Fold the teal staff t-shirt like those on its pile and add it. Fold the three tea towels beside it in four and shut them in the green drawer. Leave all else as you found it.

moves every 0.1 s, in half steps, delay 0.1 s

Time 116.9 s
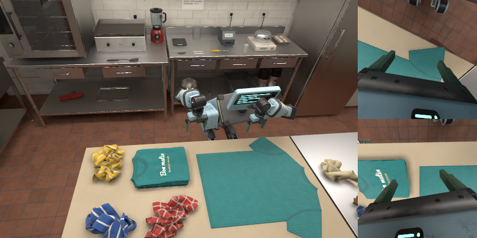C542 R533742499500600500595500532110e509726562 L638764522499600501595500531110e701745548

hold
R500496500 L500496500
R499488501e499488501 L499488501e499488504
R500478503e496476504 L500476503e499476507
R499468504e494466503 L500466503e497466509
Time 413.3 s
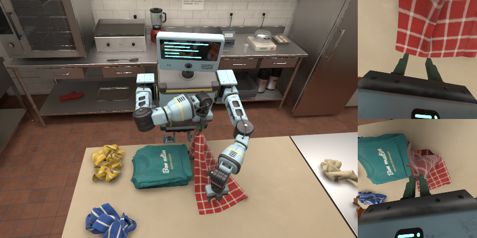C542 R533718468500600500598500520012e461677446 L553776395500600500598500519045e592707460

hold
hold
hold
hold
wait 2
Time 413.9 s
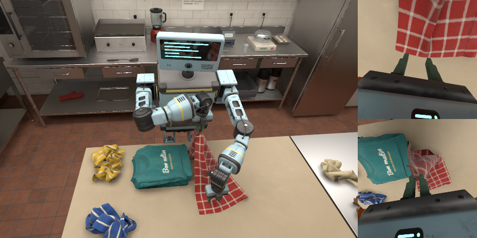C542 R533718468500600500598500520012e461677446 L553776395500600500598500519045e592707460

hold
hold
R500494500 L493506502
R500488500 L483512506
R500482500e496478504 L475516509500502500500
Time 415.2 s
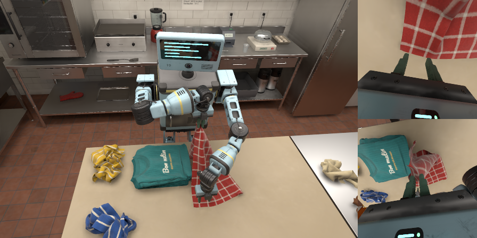C542 R533709468500600500598499519012e460668448 L541784399500600500599500514045e585712460

hold
hold
hold
hold
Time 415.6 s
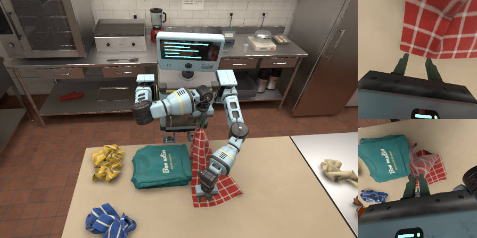C542 R533709468500600500598500519012e460668448 L541784399500600500599500514045e586712460

hold
hold
hold
hold
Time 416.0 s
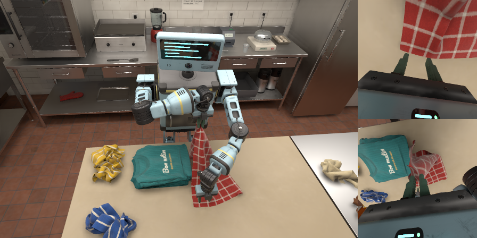C542 R533709468500600500598500519012e460668448 L541784399500600500599500514045e586712460

hold
hold
hold
hold
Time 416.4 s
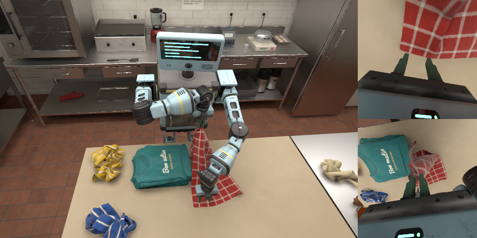C542 R533709468500600500598500519012e460668448 L542784399500600500599500514045e586712460

hold
hold
hold
hold
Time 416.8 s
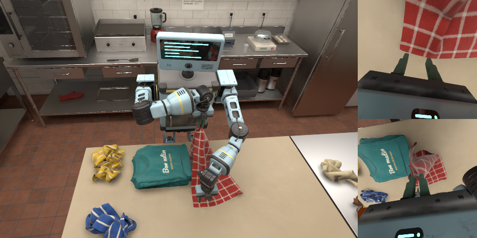C542 R533709468500600500598500519012e460668448 L542784399500600500599500514045e586712460

hold
hold
hold
hold
L486516500500502500500
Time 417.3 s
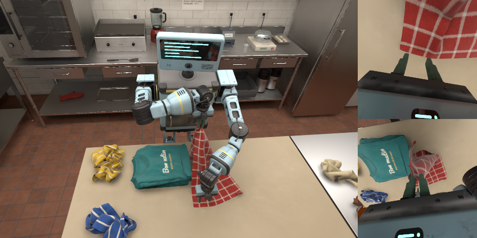C542 R533709468500600500598500519012e460668448 L542784399500600500599500514045e586712460

L472530504500504500500
L468536505500504500500
L472532504500504500500
L482520502
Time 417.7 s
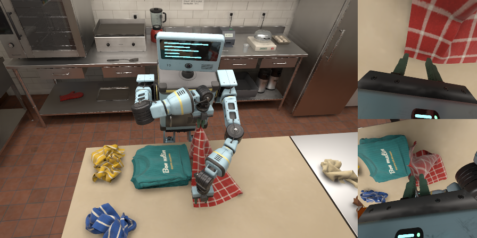C542 R533709468500600500598500519012e460668448 L536790399500600500599500512045e580714460

hold
hold
hold
hold
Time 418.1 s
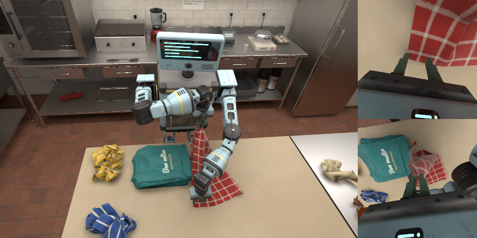C542 R533709468500600500598500519012e460668448 L535792400500600500599500511045e577716461

L500502500
L500508500
L499512501
L499512501
L500510500
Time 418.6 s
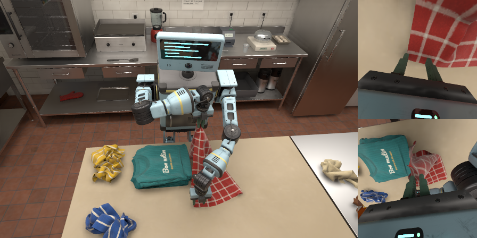C542 R533709468500600500598500519012e460668448 L535793400500600500599500511045e577717461

L500510500
L500512500
L500512500
hold
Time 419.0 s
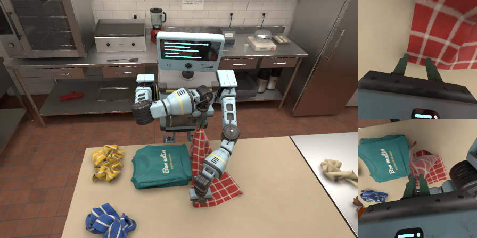C542 R533709468500600500598500519012e460668448 L535796400500600500599500511045e576718461

L500500500500500500497
L500500500500500500496
hold
hold
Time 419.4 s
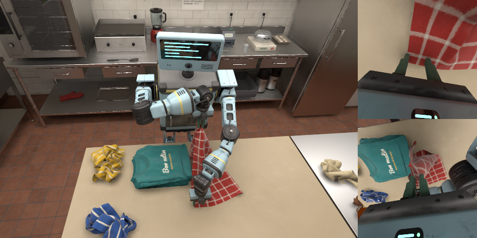C542 R533709468500600500598500519012e460668448 L535796400500600500599500511041e575718461

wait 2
L500500500500500500503
hold
L501504501
L500506500
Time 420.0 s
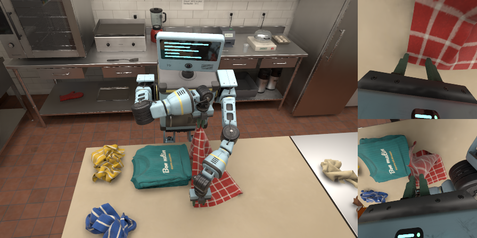C542 R533709468500600500598500519012e460668448 L535796400500600500599500511044e575718461

L500508500
hold
hold
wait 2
L501508501501502501493
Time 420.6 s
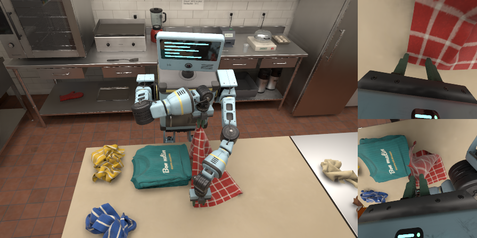C542 R533709468500600500598500519012e460668448 L535796400500600500599500511044e575718461

L501506501
L504506501500500500490
L504506501500500500497
L504506501500500500497
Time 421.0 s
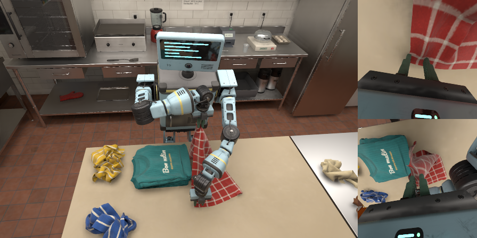C542 R533709468500600500598500519012e460668448 L535796400500600500599500511032e576718461

L506506503
L507506501500500500494
L507508501
L507508501500500500495
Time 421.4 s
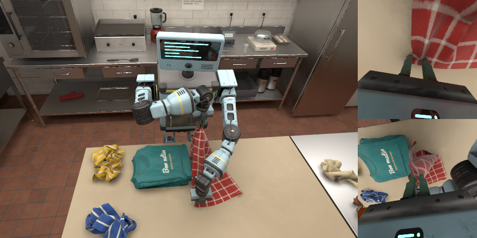C542 R533709468500600500598500519012e460668448 L536796400500600500599500511025e577718461

L507508501
L507508501501500499495
L509508503
L507508501500500500495
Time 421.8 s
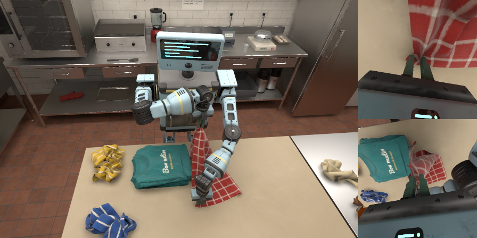C542 R533709468500600500598500519012e460668448 L537796400500600500599500510017e578718461

L509508503
L507508501501500499494
L510508501501500499494
L511508503
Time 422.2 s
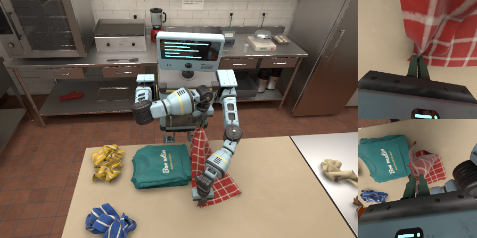C542 R533709468500600500598500519012e460668448 L538796400500600500599500510004e579718461

L511508503500500500495
hold
hold
hold
